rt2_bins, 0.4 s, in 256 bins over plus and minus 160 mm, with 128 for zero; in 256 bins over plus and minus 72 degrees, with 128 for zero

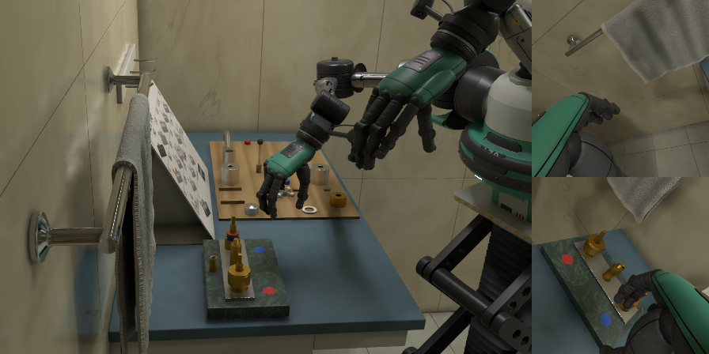R 497 -177 131, 0 -1 -100, 99 12 0, 56, tips 15 11 124, 24 82 125, 7 82 125, -10 40 66, -21 39 59. L 560 206 402, 0 0 -100, -100 0 0, 96, tips 15 12 123, 21 -106 124, 4 -106 125, -13 -107 122, -28 -104 102. Base. Camera 1053 780 669, -43 -81 -39, -89 45 5

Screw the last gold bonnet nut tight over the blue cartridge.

0 74 90 128 129 129 177 108 128 128 128 128 128 128 128 128 128 128 128 128 128 128 128 128 128 128 128 128 128 0 128 128 128 128 128 128 128 128 128 128 128 128 128 128 128 128 128 128
